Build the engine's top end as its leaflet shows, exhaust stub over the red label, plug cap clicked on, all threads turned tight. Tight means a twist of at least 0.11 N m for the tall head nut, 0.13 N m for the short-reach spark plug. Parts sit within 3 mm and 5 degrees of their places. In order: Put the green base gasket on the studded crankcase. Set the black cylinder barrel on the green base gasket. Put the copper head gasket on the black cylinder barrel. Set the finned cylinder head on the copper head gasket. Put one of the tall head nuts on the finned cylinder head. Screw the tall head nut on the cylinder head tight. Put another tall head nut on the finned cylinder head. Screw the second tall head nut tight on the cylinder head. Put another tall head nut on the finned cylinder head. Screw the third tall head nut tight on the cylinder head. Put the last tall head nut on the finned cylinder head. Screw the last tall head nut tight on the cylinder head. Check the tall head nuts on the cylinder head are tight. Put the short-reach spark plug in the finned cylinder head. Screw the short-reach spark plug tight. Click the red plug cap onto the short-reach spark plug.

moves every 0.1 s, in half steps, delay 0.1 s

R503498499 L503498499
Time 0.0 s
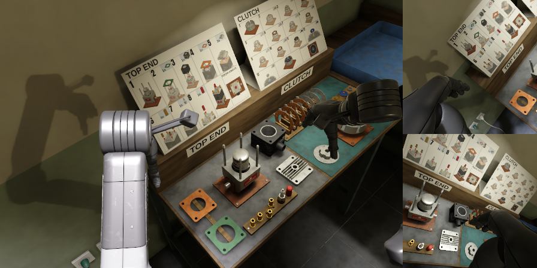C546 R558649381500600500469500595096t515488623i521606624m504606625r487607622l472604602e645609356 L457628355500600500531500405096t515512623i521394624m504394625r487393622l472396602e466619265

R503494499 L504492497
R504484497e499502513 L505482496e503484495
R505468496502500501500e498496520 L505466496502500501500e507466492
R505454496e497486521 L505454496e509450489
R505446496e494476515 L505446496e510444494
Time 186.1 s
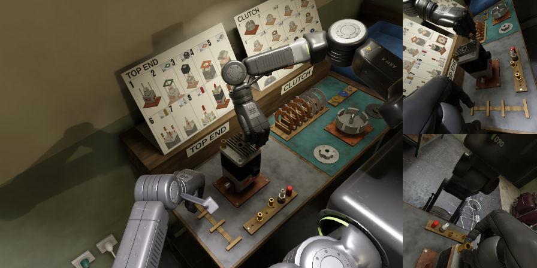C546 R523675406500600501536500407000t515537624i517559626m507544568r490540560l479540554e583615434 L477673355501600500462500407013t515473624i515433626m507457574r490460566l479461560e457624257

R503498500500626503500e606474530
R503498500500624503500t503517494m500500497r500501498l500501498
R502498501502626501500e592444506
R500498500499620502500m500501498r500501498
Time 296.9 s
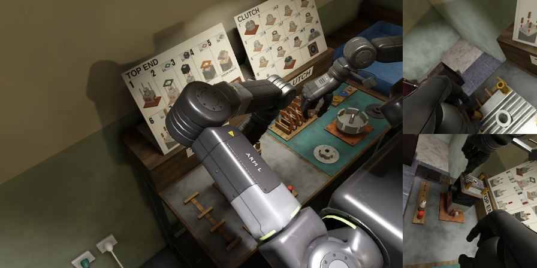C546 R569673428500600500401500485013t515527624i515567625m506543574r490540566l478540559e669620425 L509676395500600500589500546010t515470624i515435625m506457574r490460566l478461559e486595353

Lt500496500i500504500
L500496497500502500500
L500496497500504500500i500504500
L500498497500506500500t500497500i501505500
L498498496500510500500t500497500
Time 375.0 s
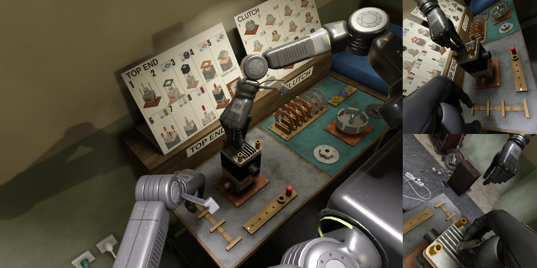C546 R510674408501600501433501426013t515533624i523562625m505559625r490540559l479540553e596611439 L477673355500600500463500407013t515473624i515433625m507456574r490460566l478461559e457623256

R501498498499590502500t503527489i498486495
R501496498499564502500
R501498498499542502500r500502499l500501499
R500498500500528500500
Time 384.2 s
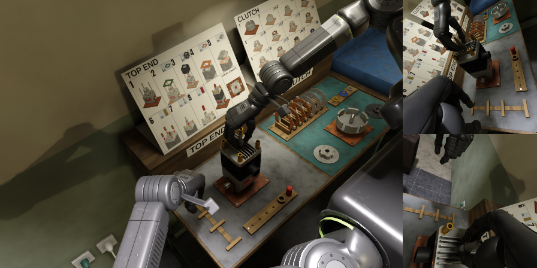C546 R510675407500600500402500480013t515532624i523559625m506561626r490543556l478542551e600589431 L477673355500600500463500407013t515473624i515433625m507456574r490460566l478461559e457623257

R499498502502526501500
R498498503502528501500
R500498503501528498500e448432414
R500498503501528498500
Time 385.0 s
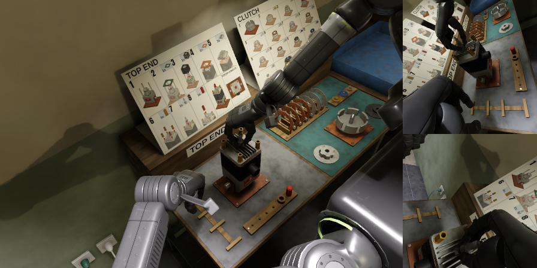C546 R510675407501600500403501525013t515532624i524560625m506561626r490543556l478542551e591573416 L477673355500600500463500407013t515473624i515433625m507456574r490460566l478461559e457623257

R498498503502594501500i498492497e466548524
R498498503500610500500t502528489i498490497m500485493e449570529
R499498504500620500500e435586525
R502498504500624500500
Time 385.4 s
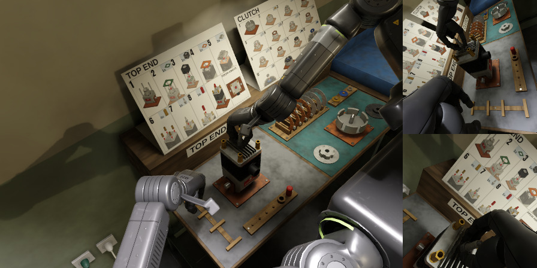C546 R510675407500600500436500577013t515532624i524559625m507561625r490543556l478542551e586582421 L477673355500600500463500407013t515473624i515433625m507456574r490460566l478461559e457623257

R502498504501624498500t503529488i498492497m498484492
R502498501501626498500
R502498501500626500500e426568478
R503498502500618500500e443600501
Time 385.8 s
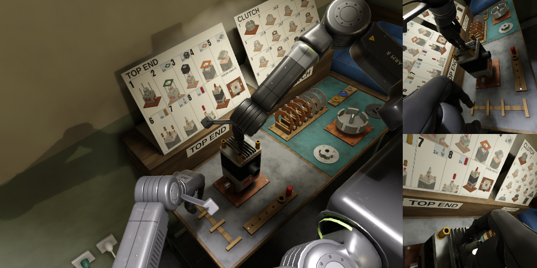C546 R509675408499600500512500599013t514532624i523559625m506561626r490543556l478542551e571592418 L477673354500600500463500407013t515473624i515433625m507456574r490460566l478461559e457623257

R503498502498598499500e459606511
R504498501498570499500e471582505
R504498501498538499500
hold
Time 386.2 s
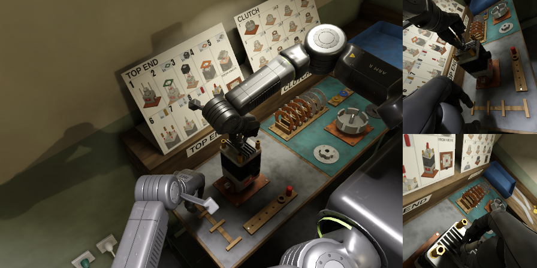C546 R509675408500600500564500577013t513532624i523559625m506561626r490543556l478542551e563609419 L477673355500600500463500407013t515473624i515433625m507456574r490460566l478461559e457622257

hold
Rt506529488
Rt505526490i499493497m499485493
Rt502512497i499497499m500493497
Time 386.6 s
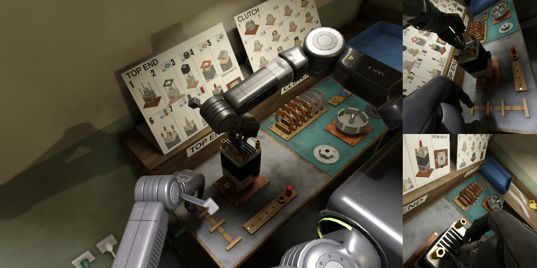C546 R510675408500600500566500575013t514532624i523559625m506561626r490543556l478542551e563611419 L477673355500600500463500407013t515473624i515433625m507456574r490460566l478461559e457622257

R503498500498496499500t499500500i500501500m500501500e499512502
R503498500498484499500t499499500e502508504
R503500500498468499500t500499500i500502500m500502500e507480501
R502498497500436500500t500499499i500502500m500502500e520444500
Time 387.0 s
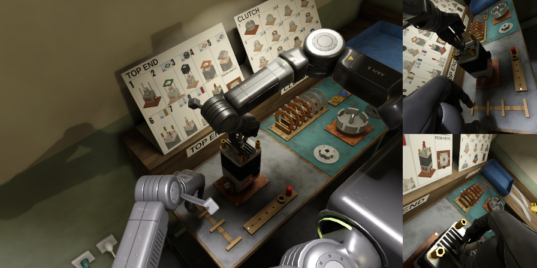C546 R510675408500600500562500579017t513529625i523560625m506562626r490543556l478542551e563612420 L477673355500600500463500407013t515473624i515433625m507456574r490460566l478461559e457623257

R502498497500404500500t500497499i500504500m500504500
R504498495500380500500t501496499i500505500m500505499r500498503l500498504
R504500498500374500500t501497500i500505501r500496505l500499503
R504498498500372500500m500502500r500499505l501498506
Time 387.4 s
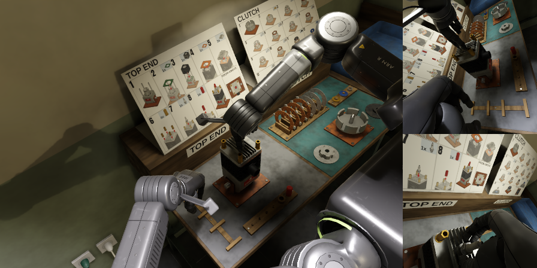C546 R509675408500600500504500600026t514525624i523565625m506567625r490542558l478541553e570604423 L477673355500600500463500407013t515473624i515433625m507456574r490460566l478461559e457623257

R504498498500372500500t501501500r500500503l500500503
R502498497498370499500t501501500i500501500r500500502l500500503e605506554
R502498497497372500500r500500502l500500502
R502496497499382502500r500500502e596512537
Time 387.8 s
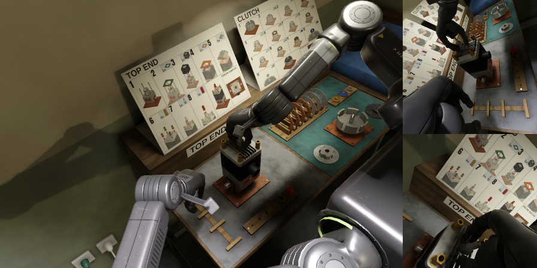C546 R510675407501600500428501569027t515525624i524567626m506568625r490541562l478540557e587603433 L477673355500600500463500407013t515473624i515433625m507456574r490460566l478461559e457623257

R504498498499394502500r500500502
R503498500499404502500r500500502l501500501
R502498501499412502500r500500502
R500498503499418502500
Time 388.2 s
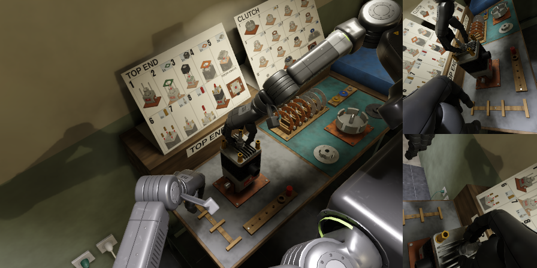C546 R510675407501600501400501508028t515525624i524568626m506568625r490541565l479540559e602606439 L477673355500600500463500407013t515473624i515433625m507456574r490460566l478461559e457623257

R502498501499422502500l500499501e510550513
R502498501500420500500e500586516
R504500501500412500500
R506500502500404500500
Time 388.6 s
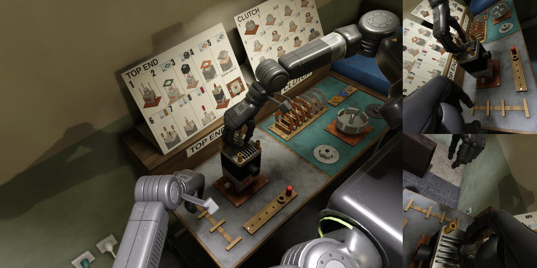C546 R510674407500600501410501457028t515526624i524568626m506568625r490541566l479539560e605615441 L477673355500600500463500407013t515473624i515433625m507456574r490460566l478461559e457623256

R504498501500392500500
R503498500500380500500
R503498500500372500500
R503498500500370500500e388514455
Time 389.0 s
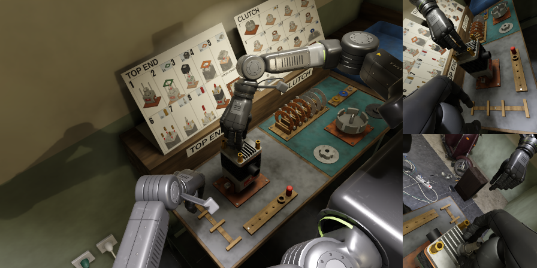C546 R510675407500600500460500409028t515526624i524568626m506568625r490541566l479539560e595627440 L477673355500600500463500407013t515473624i515433625m507456574r490460566l478461559e457623257

R503498500500368500500
R502498501500370500500e390484436
R503498500500370500500e399462431
R503498502503370500500e410442430
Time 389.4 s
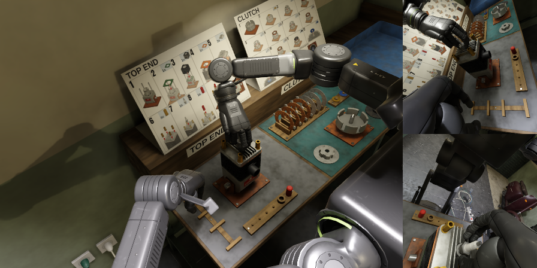C546 R510675407499600499542499409028t515526624i524568626m506568625r490541566l479539560e575629431 L477673355500600500463500407013t515473624i515433625m507456574r490460566l478461559e457623257

R503496502504370501500e428432433
R502496504504376501500e443436440
R503496502503412500500e466450458
hold
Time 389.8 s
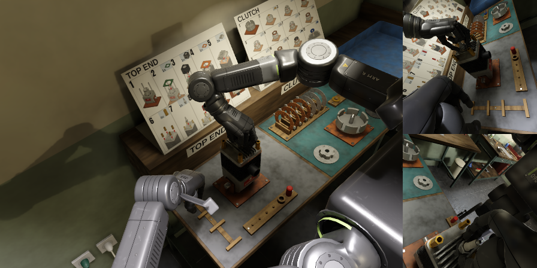C546 R510675407499600499595500469028t515526624i524568626m506568625r490541566l479539560e561618419 L477673355500600500463500407013t515473624i515433625m507456574r490460566l478461559e457623257

hold
R503498502
hold
R503498500500496500500
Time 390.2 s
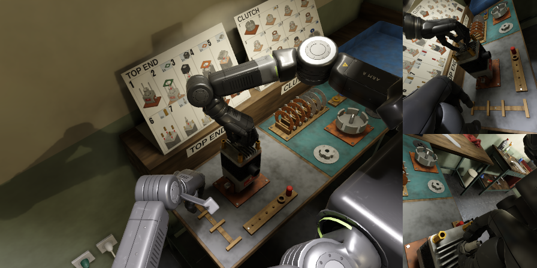C546 R510675408500600500597500477028t515526624i524568626m506568625r490541566l479539560e559615417 L477673355500600500463500407013t515473624i515433625m507456574r490460566l478461559e457623257

R504498498500490500500
R503498500500482500500
R503498500502472501500e490488490
R502498501502468501500
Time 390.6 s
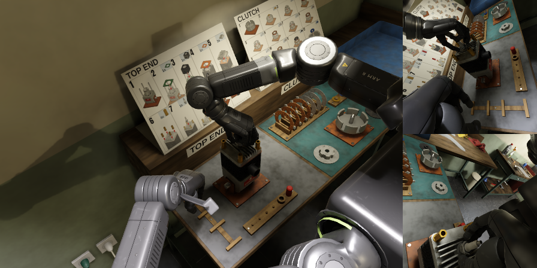C546 R510675408500600500599500485028t515526624i524568626m506568625r490541566l479539560e559615416 L477673355500600500463500407013t515473624i515433625m507456574r490460566l478461559e457623257

R502498501500472500500
R503498500500482500500
R503498500500490500500
hold
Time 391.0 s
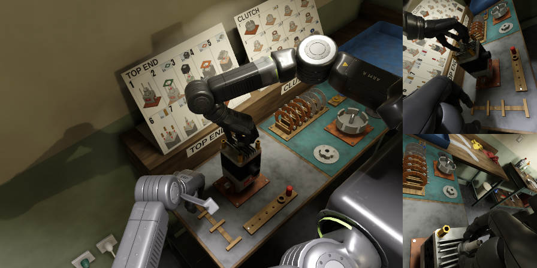C546 R510675408500600500600500502028t515526624i524568626m506568625r490541566l479539560e558613415 L477673355500600500463500407013t515473624i515433625m507456574r490460566l478461559e457622257

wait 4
R504496498
hold
hold
hold
R504498501t500501500i500497500m500497500
R504498501500502500500t500504500i500495500m500495500
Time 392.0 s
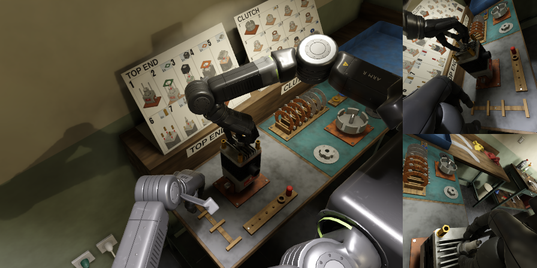C546 R510674408500600500600500502028t515526624i524568626m506568625r490541566l479539560e558613415 L477673355500600500463500407013t515473624i515433625m507456574r490460566l478461559e457622257

Ri500494500m500495500
R503498500500504500500t500504501i500494500m500494500
R504498498500506500500t500504500i500494500m500494500
R504498498500512500500t500499500i500496500m500499500
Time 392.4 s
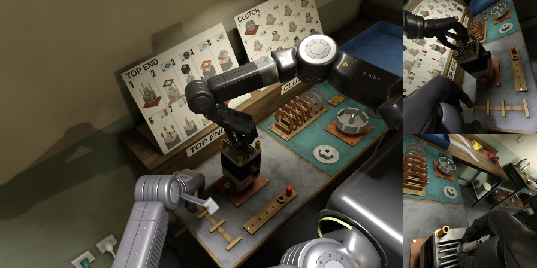C546 R510674408500600500600500501018t515529625i524561626m506562626r490541566l479539560e558613415 L477673355500600500463500407013t515473624i515433625m507456574r490460566l478461559e457622257

R503500500499524502500t501510497i499495498m500495497r500500499l500500499
R503500500499540502500t502521493i498491496m499491495r500500497l501500497
R501500498502570501500t502522493i498491496
R503498500500598500500t502519494r500500497l501501497e522534530
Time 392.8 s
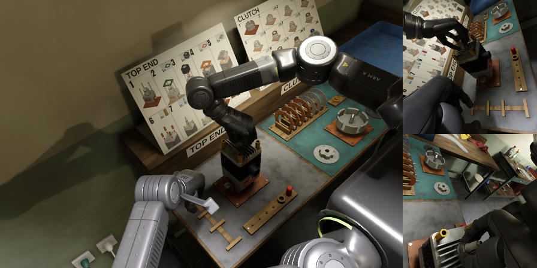C546 R510675408500600500598500482014t515531624i524559625m506561625r490541564l479539558e559615416 L477673355500600500463500407013t515473624i515433625m507456574r490460566l478461559e457622257

R504498498500616500500i498490497m500490496r500500497l501500497
R504498498499620502500t502519493i498489496m500489495l501500498
R504498498500620500500t502518494i498490497m500490496r500500497l500500498
R503498500500618500500l500500498
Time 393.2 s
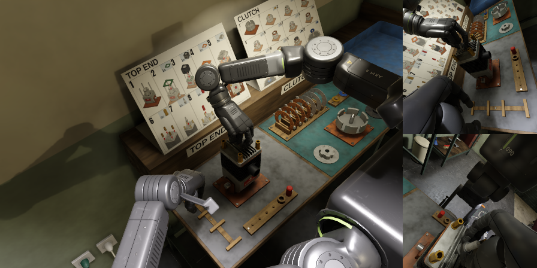C546 R510675408500600500561500421014t515532624i524559625m506561625r490540561l480539555e566620424 L477673355500600500463500407013t515473624i515433625m507456574r490460566l478461559e457622257

R503498500500620500500r500501497l500500498e596500560
R503498500502618501500
R503498500500620503500l500501499e608476547
R502498501499620502500t502521492i498489496m499489495r499501498l500501499
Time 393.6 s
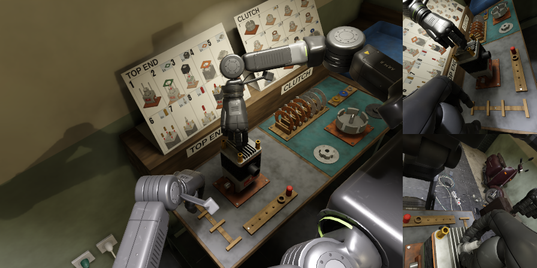C546 R510675408501600501488501401014t515531624i524559625m506561625r490541558l479539553e583620435 L477673355500600500463500407013t515473624i515433625m507456574r490460566l478461559e457623256

R502498501499618502500t503524491i498488495m499487495e590452522
R502498501499616502500t503526490i498486495m499486494r499501499l500501499e571432507
R502498501500602503500r500501499
R502498501500584503500i497487495l500501499e522406479
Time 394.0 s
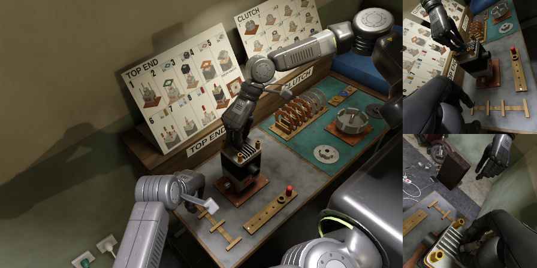C546 R510675408501600500423501436013t515532624i524558625m506561625r490542556l478541551e600612440 L477673355500600500463500407013t515473624i515433625m507456574r490460566l478461559e457623256

R502498501500574500500
R502498501500566500500
R502498501500558500500t503519493i498491496m500490495r500501500l500501500e462386432
R502498501500552500500t503518494i498492497m500490496
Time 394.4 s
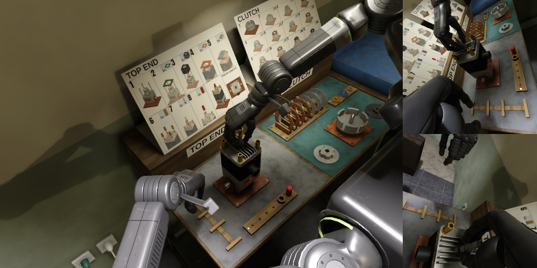C546 R510675407500600500403500478013t514532624i524558625m506561625r490543556l478541551e601593434 L477673355500600500463500407013t515473624i515433625m507456574r490460566l478461559e457623257

R503498502500550500500e456416427
R504498501500548500500e476466466
R504500501500560500500e497520513
R503500502500582500500t503519493i498490496m499489495e492544529
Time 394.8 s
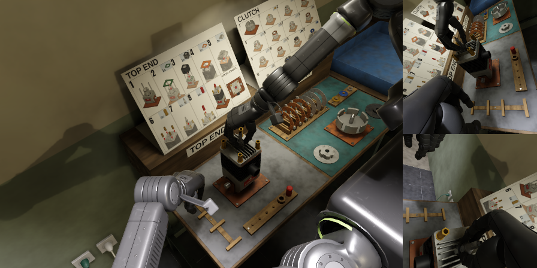C546 R510675407500600500400500509013t515532624i524559625m507561626r490543556l478542551e594578422 L477673354500600500463500407013t515473624i515433625m507456574r490460566l478461559e457623257

R503498502500602500500t504523491i498488495m499486494
R502498501500614500500t504526489i497486494m499485493e438532495
R502498501502620501500m499486493e425556502
R502498501500622500500t503526490e420564498
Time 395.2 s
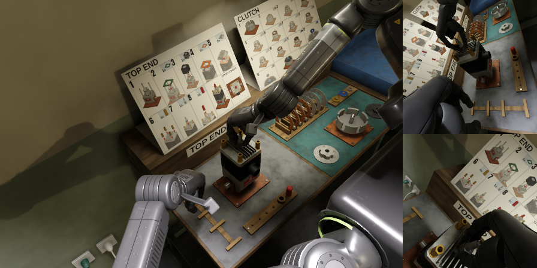C546 R510675407500600500426500568013t516532624i524559625m506561625r490543556l478542551e589584424 L477673355500600500463500407013t515473624i515433625m507456574r490460566l478461559e457623257

R503498502500622500500i498487495
R504498501500620500500
R504498501501620498500
R504498501500620500500e431550469
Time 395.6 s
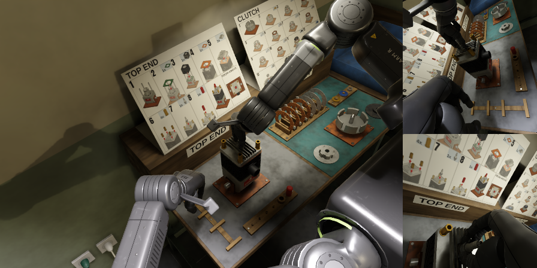C546 R510675408500600500496500600013t516532624i524558625m506560625r490543556l478542551e574593421 L477673355500600500463500407013t515473624i515433625m507456574r490460566l478461559e457623257

R503498500500612500500e446580491
R506498499500590500500e464588504
R506498499500566500500e475576506
R506498499500534500500
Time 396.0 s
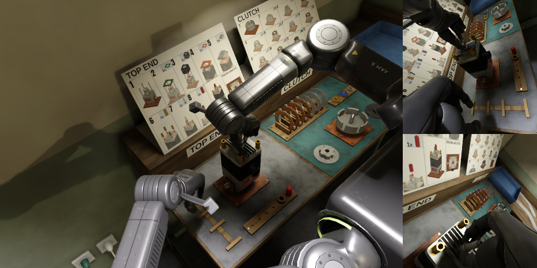C546 R510675408500600500559501581013t516532624i524558625m506560625r490543556l478542551e564606419 L477673355500600500463500407013t515473624i515433625m507456574r490460566l478461559e457623257

hold
Rt502524490m500487494
hold
Rt502522492i497489496m500489495
R504498498500498500500t501510497i499495498m499495498e497510500
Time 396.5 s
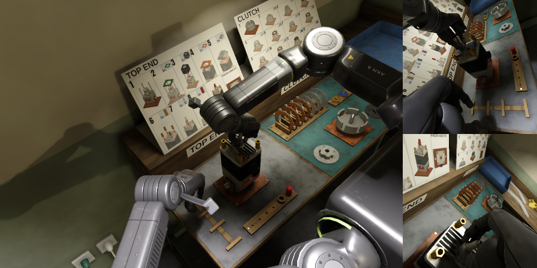C546 R510675408500600500567500574013t516532624i524558625m506560625r490543556l478542551e563611419 L477673355500600500463500407013t515473624i515433625m507456574r490460566l478461559e457623257

R504498498500494500500t501500500i500501500m499500500e500510503
R503498500500482500500t500499500m499501500
R503498500500464500500t500499500i500501500m500502500e510470500
R503498500500432500500t500498500i500502500m500502500e523444503
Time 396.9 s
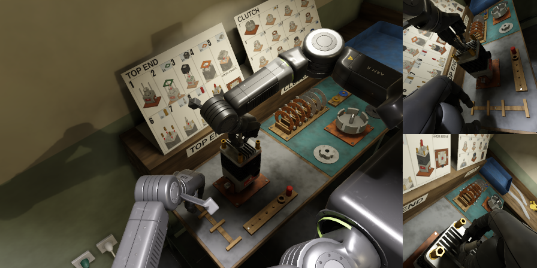C546 R510675408500600500564500577016t516530624i525560625m506562625r490543556l478542551e563612420 L477673355500600500463500407013t515473624i515433625m507456574r490460566l478461559e457623257

R503498500500400500500t499496500i500505500m500504500
R504498498500380500500t499495500i499507500m500505500r500500503l500500503
R503498500500372500500t499497500r500499504l500499504
R503496500499370502500t499499500m501502500r500497507l501497506
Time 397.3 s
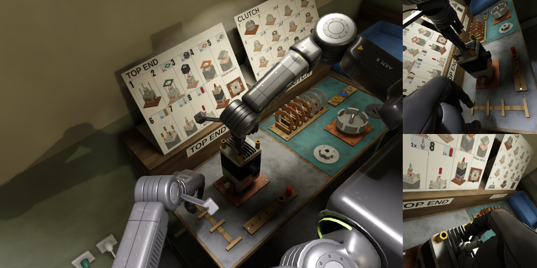C546 R510675407500600500513500599025t516526624i524565625m506566625r490543556l478542551e570603423 L477673355500600500463500407013t515473624i515433625m507456574r490460566l478461559e457623257

R503498500499372502500r500498504l501498503
R504496498499372502500t500501500e606506553
R504498498500372500500r500500502l500500502
R503496500500382500500
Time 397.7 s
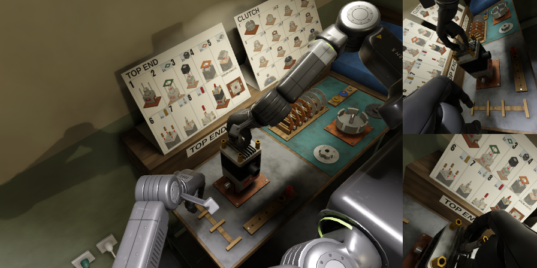C546 R510675407501600499434501575028t515525624i524568625m507568625r490541562l478540556e588603434 L477673355500600500463500407013t515473624i515433625m507456574r490460566l478461559e457623257

R502498501499396502500r500500502e571518525
R502498501499406502500r500500502l501500501
R502498501499414502500
R502498501499418502500r500499501
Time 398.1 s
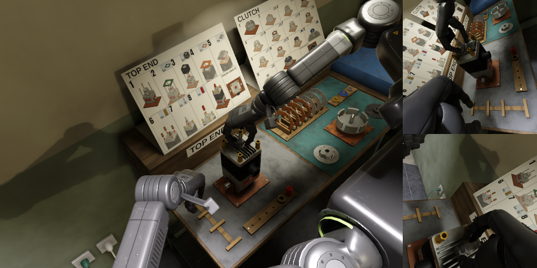C546 R510675407501600500401501514027t515526624i524568625m507568625r490541565l478540559e602606439 L477673355500600500463500407013t515473624i515433625m507456574r490460566l478461559e457623257

R502498501499422502500l500499501e512556514
R502498501499418502500e502596517
R503500502500410500500
R505500504500404500500
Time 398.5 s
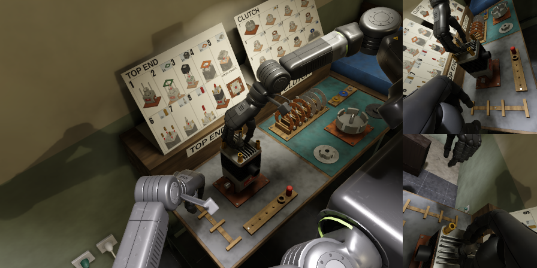C546 R510675407500600500407501462027t515526624i524568625m507568625r490540566l479539560e605615441 L477673355500600500463500407013t515473624i515433625m507456574r490460566l478461559e457623256

R503498500500390500500
R502498497500378500500
R501498498499370502500e393528465
R503498500500370500500
